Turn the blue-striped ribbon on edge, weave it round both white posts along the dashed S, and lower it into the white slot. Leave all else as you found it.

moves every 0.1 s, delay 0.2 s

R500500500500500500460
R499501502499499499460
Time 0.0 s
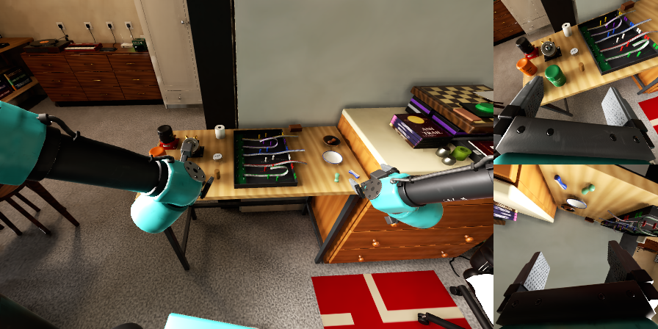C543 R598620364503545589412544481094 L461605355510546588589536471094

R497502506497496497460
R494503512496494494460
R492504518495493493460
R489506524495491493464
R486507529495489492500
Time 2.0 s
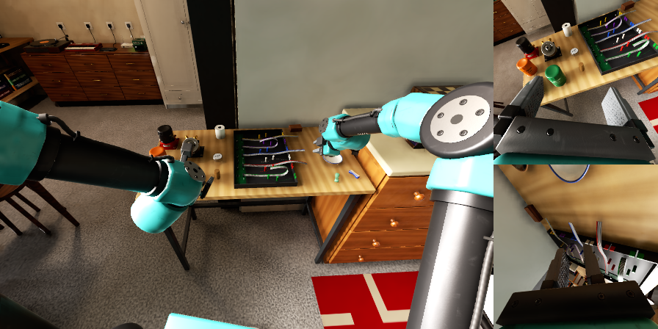C543 R573635420475576560490559420026 L461605355510546588589536471094

R490520521499495496500
R491520517499497498500
R494520513
R496516509
R497512506
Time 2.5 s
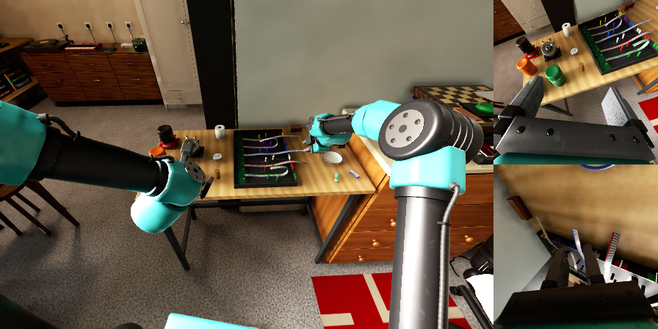C543 R568645431473580554504557418026 L461605355510546588589536471094

R498506503
hold
hold
R500502502
R499505503
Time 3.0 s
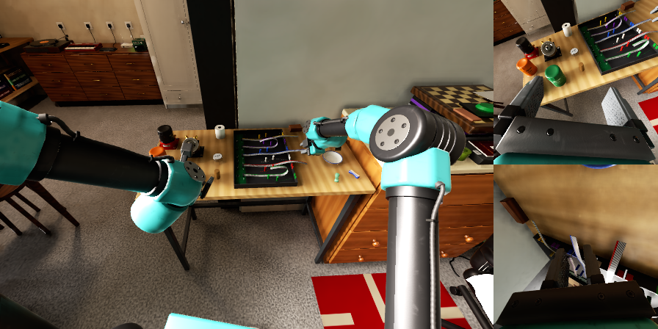C543 R567649434474580555503557418026 L461605355510546588589536471094

R497509505
R495511508
R495513509
R496513508
R497510506
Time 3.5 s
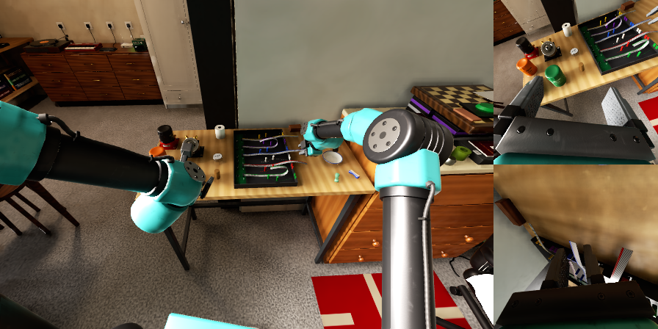C543 R565653436473580554503557418026 L461605355510546588589536471094

R498506504
R499503502
hold
hold
R500500500500500500474
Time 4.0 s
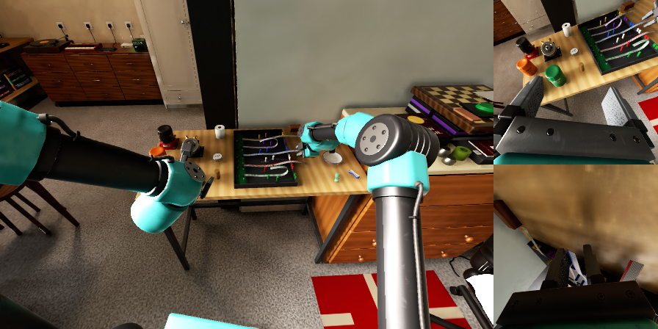C543 R564657439474580555503557418026 L461605355510546588589536471094

hold
hold
hold
hold
hold
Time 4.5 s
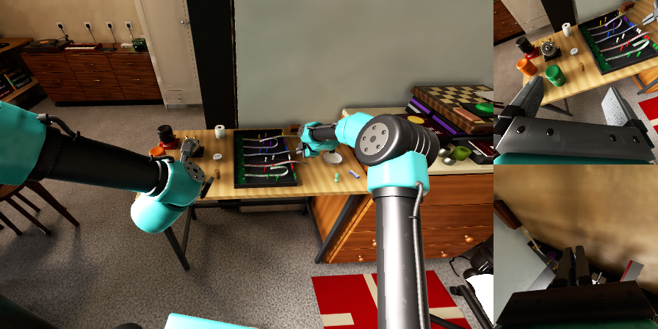C543 R564657439474580555503557418002 L461605355510546588589536471094

hold
hold
hold
hold
hold
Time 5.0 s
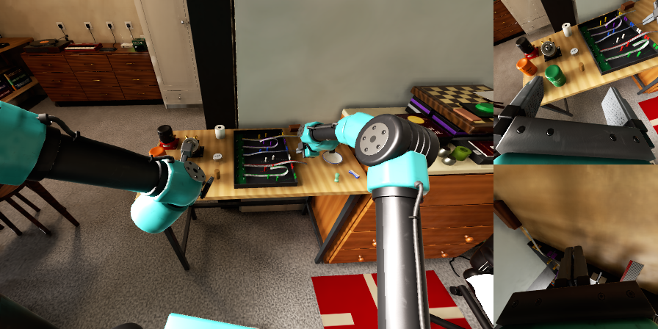C543 R564657439474580555503557418002 L461605355510546588589536471094

hold
hold
R499497498497501499500
R498494496494502497500
R497489492491503496500
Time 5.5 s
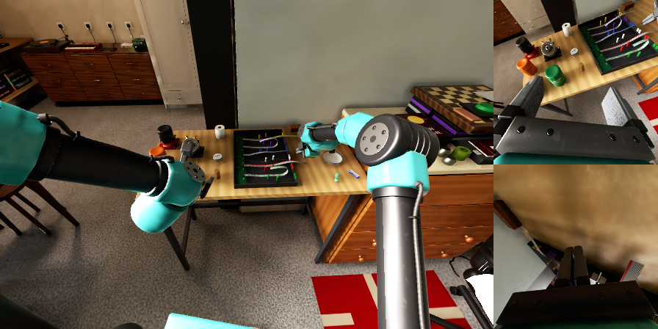C543 R564657439474580554503557418002 L461605355510546588589536471094

R496487487487505496500
R496487484486507496500
R496489482486508495500
R496490480486510495500
R495491478486512496500
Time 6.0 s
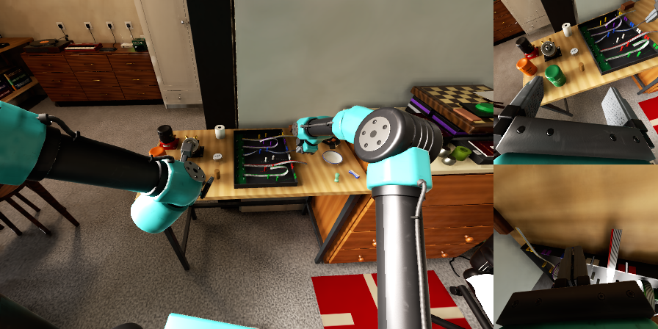C543 R562651432484591538499538408002 L461605355510546588589536471094

R495493477487514497500
R494496476489515498500
R493497475490515499500
R493497475491516499500
R492497475491517499500
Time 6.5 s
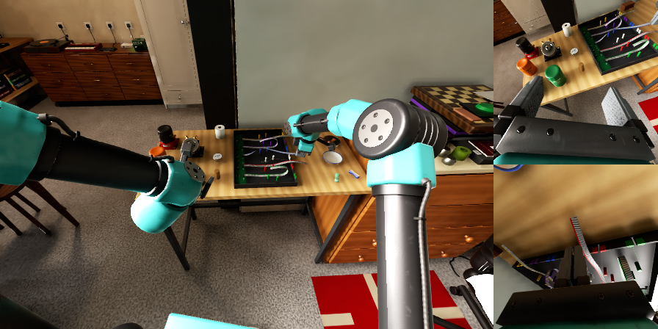C543 R559647420496598518477517404002 L461605355510546588589536471094

R491498475491516499500
R490498475492516499500
R489499476492516498500
R492504482492514496500
R497509488493510494500
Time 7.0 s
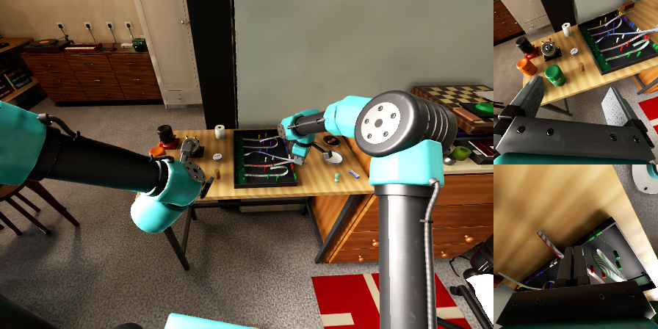C543 R554645406502600503448503415002 L461605355510546588589536471094

R502514494494507494500
R504515499495503494500
R504513501496501495500
R503508501498500497500
hold
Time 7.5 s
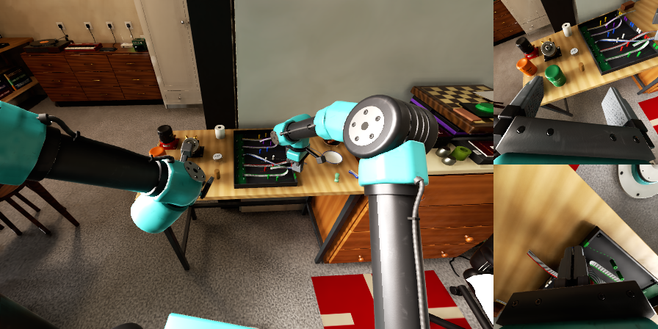C543 R554651402512599490437500422002 L461605355510546588589536471094

hold
hold
R500500502499498500500
R501499505499494500500
R503498510500490500500
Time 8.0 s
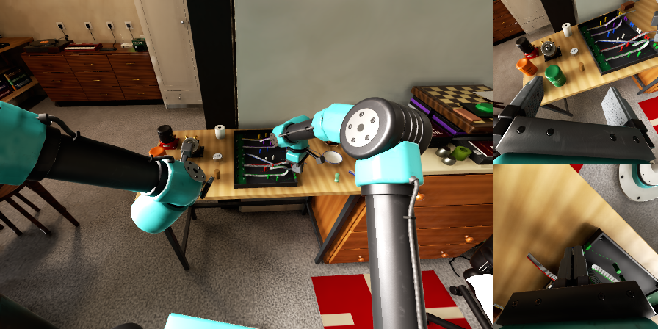C543 R554653402513599489437500422002 L461605355510546588589536471094

R504496514501487500500
R505496517501484499500
R505495519502482499500
R505496521503482499500
R505495522503482498500
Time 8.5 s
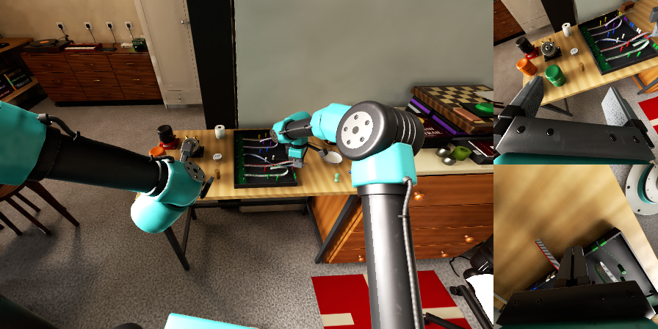C543 R556651409516598493457501410002 L461605355510546588589536471094

R503494521503483497500
R501492521503483497500
R499492521503483496500
R498492521504483496500
R497491520504483496500
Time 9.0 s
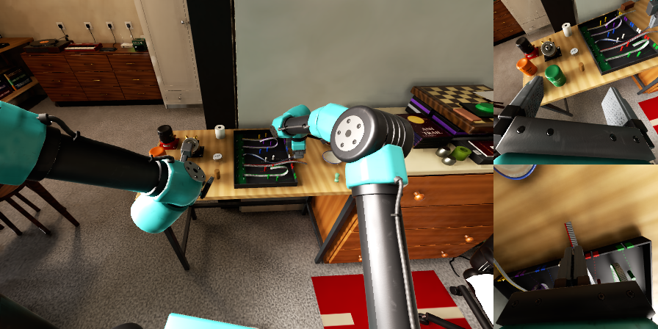C543 R558648421520598504489507401002 L461605355510546588589536471094

R496491520504483496500
R493491520504483496500
R491491520504483497500
R488491521505483498500
R486492522505484499500
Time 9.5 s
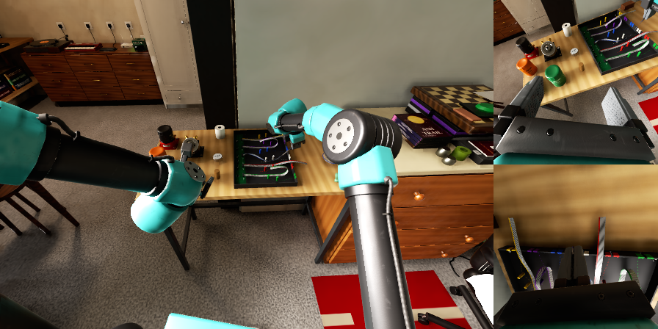C543 R555643432524595518522513403002 L461605355510546588589536471094

R483494525505485501500
R480498527506486503500
R479502526506490504500
R480504523505495505500
R487508516502501505500
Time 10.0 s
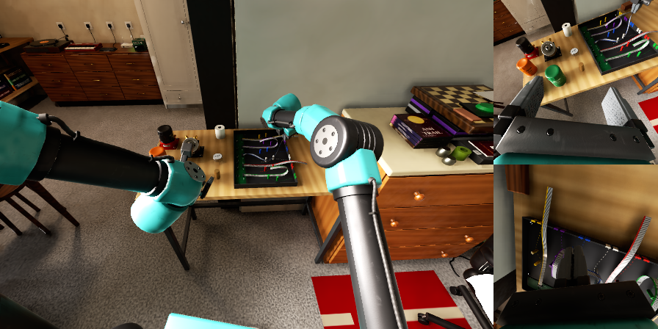C543 R546640445515593533548523415002 L461605355510546588589536471094

R495511509500507505500
R504514502498512505500
R509515497497514505500
R512515494496515505500
R514513491495516505500
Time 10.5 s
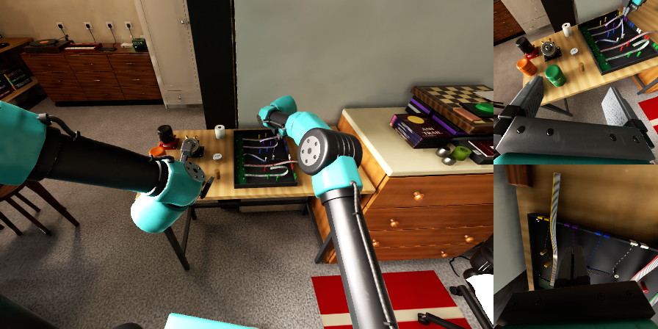C543 R543646451510594533536527411002 L461605355510546588589536471094

R515512487494515506500
R515510483493514506500
R516506480492513507500
R515505478491511507500
R514503477491509507500
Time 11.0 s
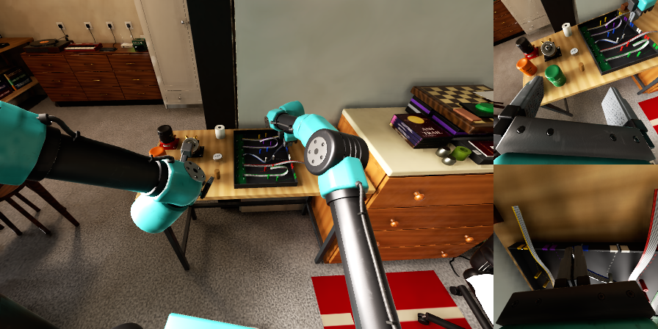C543 R551652444507598520507520402002 L461605355510546588589536471094

R511502477491507506500
R510500478492505504500
R507501480493502503500
R505501486495501502500
R502501491496500502500
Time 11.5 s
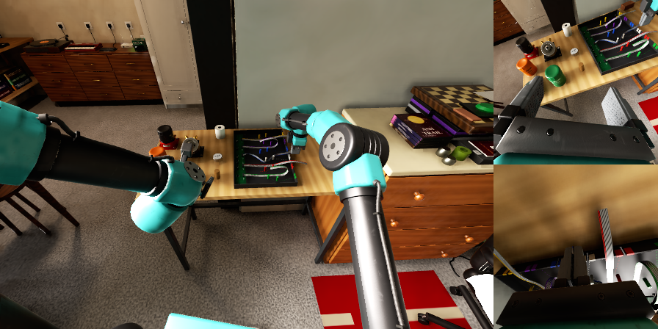C543 R557653432499600505492504400002 L461605355511546588589536471094

R501500496
hold
hold
R500501500
R500502499500500501500
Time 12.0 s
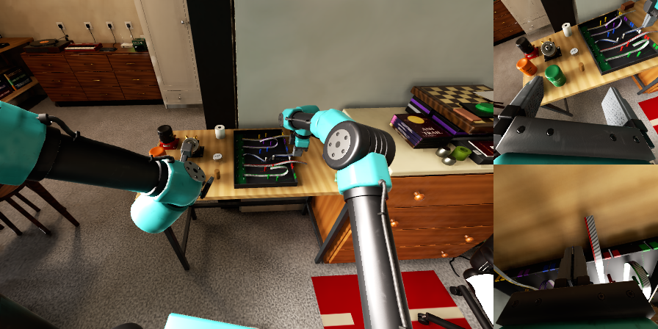C543 R558654428496600500492500400002 L461605355510546588589536471094

R501505499500500503500
R501506500500500504500
R500507500500500505500
R500508500501500505500
R500510500501500505500
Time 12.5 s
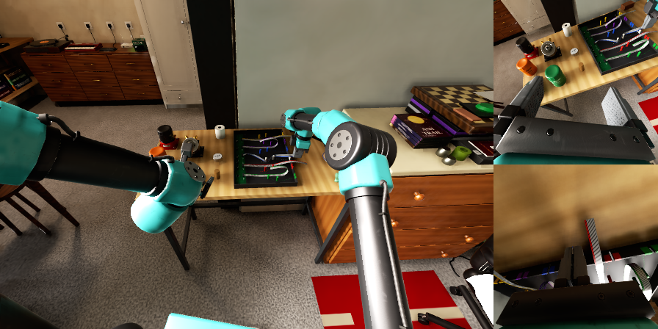C543 R558656428492600500492500400002 L461605355510546588589536471094

R500510500500500506500
R500509500500501505500
R501507500500500503500
hold
hold
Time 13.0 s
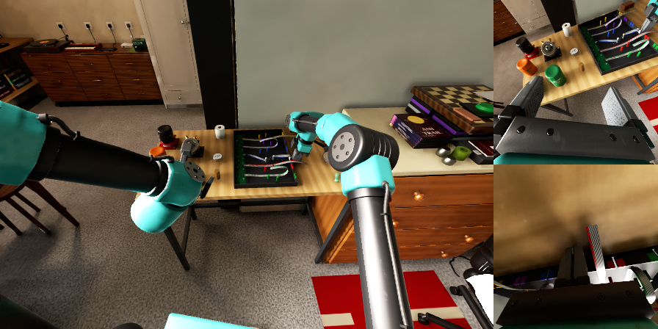C543 R558660428482598502492500400002 L461605355510546588589536471094

R500502500500500500500
hold
hold
R501500499499500498500
R500497500499500496500
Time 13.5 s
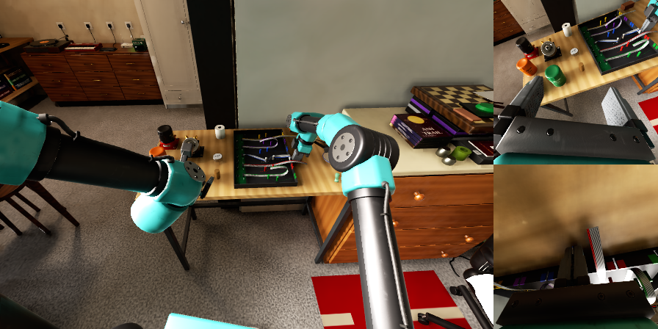C543 R558660428480598502492500400002 L461605355510546588589536471094

R499494500500500495500
R499490500500500494500
R500488501499500493500
R500489501499500494500
R499491501500500495500
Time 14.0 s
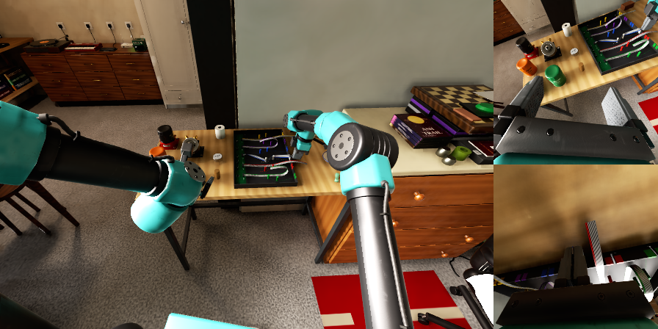C543 R558657428488599501492500400002 L461605355510546588589536471094

R500493501
R500497500500500498500
hold
hold
hold
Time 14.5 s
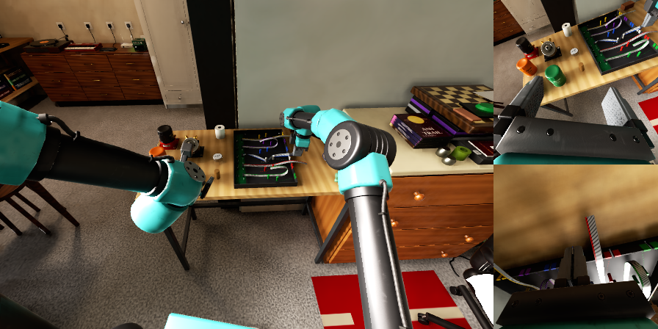C543 R558653429495600501492500400002 L461605355510546588589536471094

R500500501504499500500
R500500502508497501500
R500500502512496501500
R501501502514495500500
R501500502516494499500
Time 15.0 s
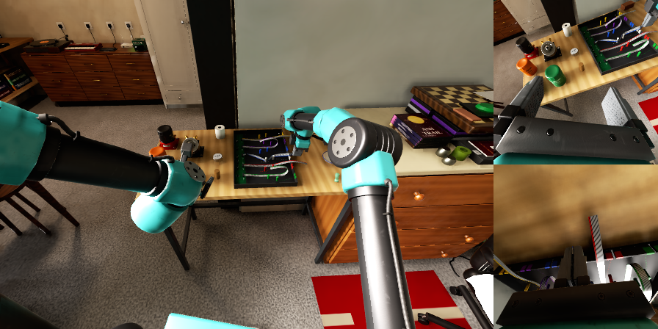C543 R558654429494599509495508400002 L461605355510546588589536471094

R501500503518494499500
R500499503519495499500
R500499503518495499500
R499499502515494500500
R500499502511495501500
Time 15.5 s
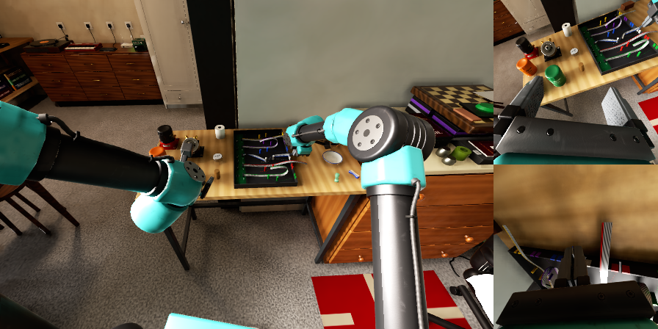C543 R559654431494592539505539408002 L461605355511546588589536471094

R501499502510496501500
R501499503509496501500
R500499502507496502500
R499501499504496502500
hold
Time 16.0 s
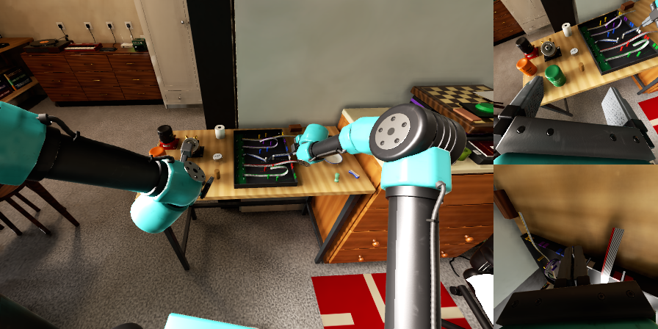C543 R558653432490583555512556418002 L461605355511546588589536471094

hold
R501500501501500500500
hold
hold
R500500501
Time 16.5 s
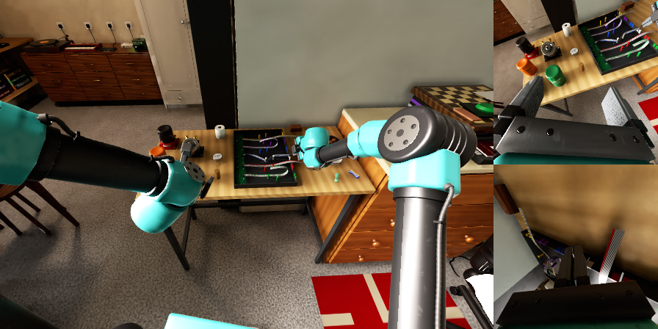C543 R558653431487581557514559420002 L461605355510546588589536471094

R501501501
R501503501
R501504501
R500504501500500501500
R500503501
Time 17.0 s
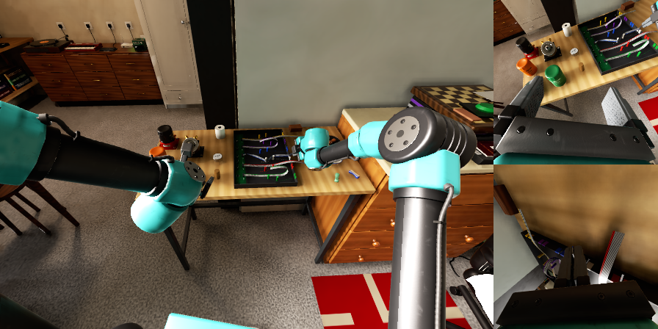C543 R558654432487581557514559420002 L461605355510546588589536471094

hold
R501500500
hold
hold
R500501501499500500500
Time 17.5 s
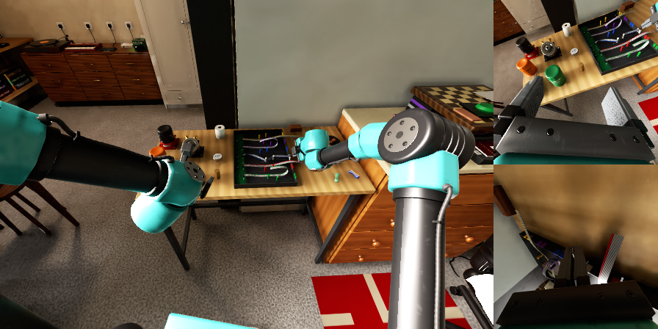C543 R559655432486581557513559420002 L461605355510546588589536471094

R501503500498500501500
R501504500498500501500
R501504500498501501500
R500505500498501501500
R501506500498501501500
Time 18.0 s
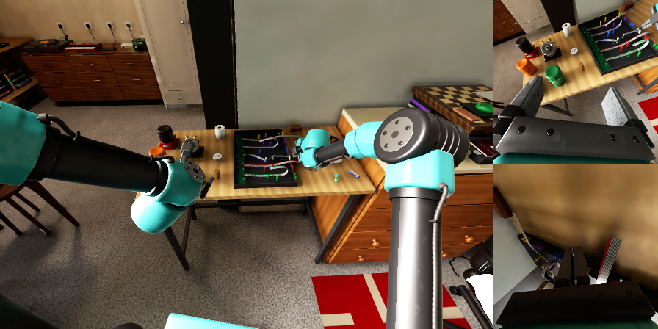C543 R559657432485582555512557419002 L461605355510546588589536471094

R501506500498501502500
R500504500498500502500
R500502499498500501500
hold
hold
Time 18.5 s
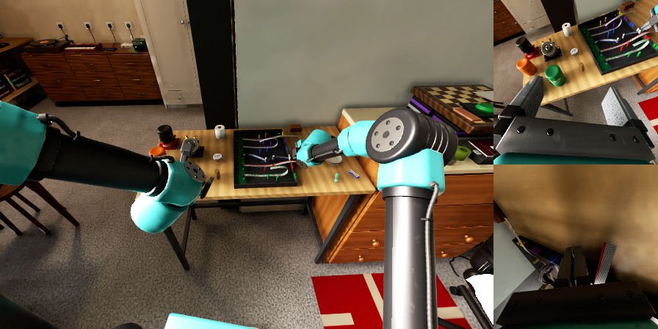C543 R559660431483583553509555417002 L461605355510546588589536471094

R500500501
hold
hold
R501499500500500500511
hold
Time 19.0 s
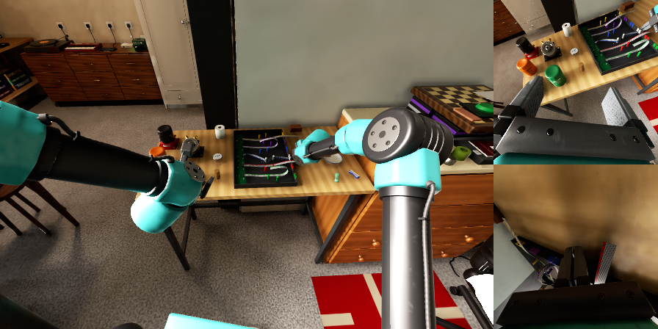C543 R559660431483584552509554417002 L461605355510546588589536471094

R500500500
hold
hold
hold
R503496498
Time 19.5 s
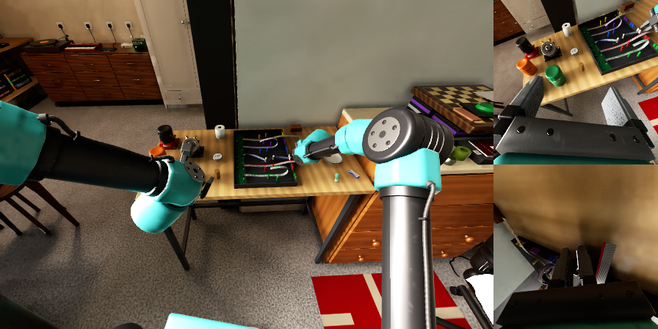C543 R559659431483584552509554417013 L461605355510546588589536471094

R506490495499500500500
R510479493
R512470491498502501500
R515459491496504502500
R514452491495504502500
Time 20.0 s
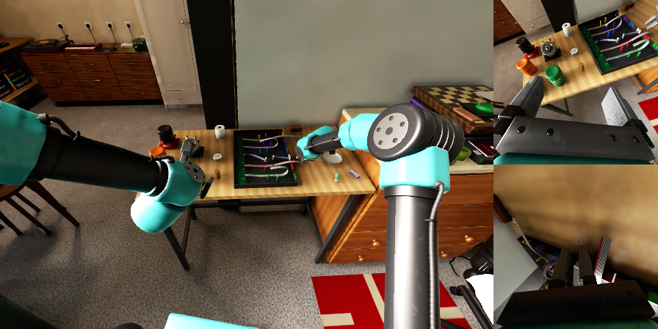C543 R563653429483584552509554416013 L461605355510546588589536471094

R511458493495502503500
R509469495496501504500
R504485498497501502500
hold
R500500500
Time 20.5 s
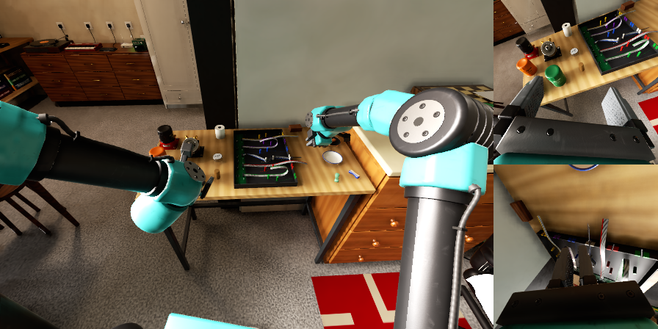C543 R569633425481586547502548412013 L461605355510546588589536471094

hold
hold
hold
hold
hold
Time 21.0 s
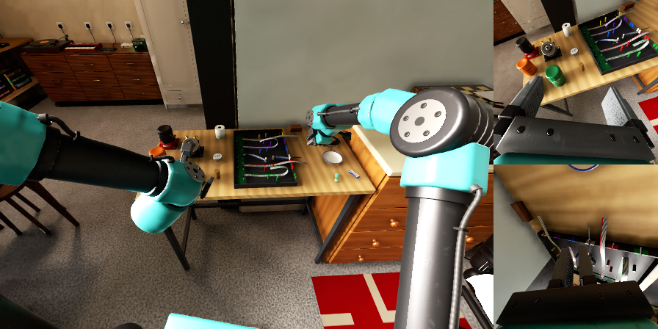C543 R569632425481587546501547412013 L461605355510546588589536471094

hold
hold
hold
hold
hold
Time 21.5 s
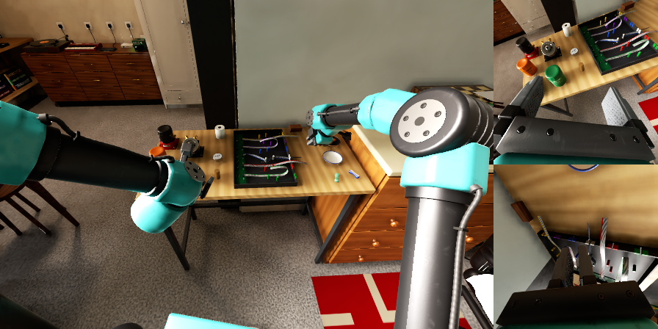C543 R569632425481587546501547412013 L461605355510546588589536471094

hold
hold
hold
hold
hold
